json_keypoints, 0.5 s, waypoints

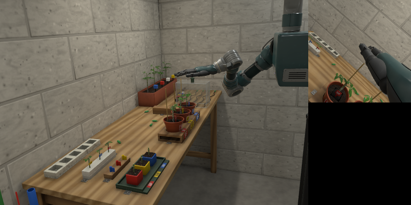R 463 61 270, 45 11 -88, 86 19 47, 29, tips 56 104 74, 27 143 97, 4 153 102, -18 145 97, -40 123 85. Base. Camera 216 1255 549, 34 -90 -27, -94 -34 -6
{"arm": {"points": [408.0, 48.4, 376.2, 441.2, 56.7, 258.6, 483.8, 66.2, 281.6], "thumb": [56.1, 104.1, 73.8], "index": [26.6, 143.3, 97.1], "middle": [4.3, 153.5, 102.0], "ring": [-18.0, 144.6, 97.2], "little": [-39.8, 122.7, 85.1]}, "base": [0.0, 0.0, 0.000]}

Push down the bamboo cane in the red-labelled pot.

{"done": true}
